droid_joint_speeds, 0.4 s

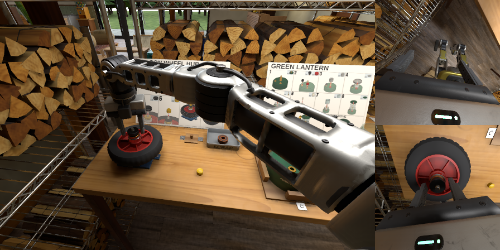R joints 90 -1 -91 36 -90 89 -128, 590 -40 124, 0 0 -100, -26 -97 0, 52. L joints 1 132 31 132 -39 81 -130, 257 225 311, 0 0 -100, 0 -100 0, 110. Torso joints 406. Base. Head -24 37. Camera 119 -35 473, 73 -32 -60, -40 -91 0

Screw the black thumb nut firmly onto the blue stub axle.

[0.00, 0.01, 0.00, 0.01, 0.00, 0.00, -0.88, 0.97, 0.00, 0.00, 0.00, 0.00, 0.00, 0.00, 0.00, 0.00, 0.000, 0.000, 0.000, 0.000, 0.00, 0.00]
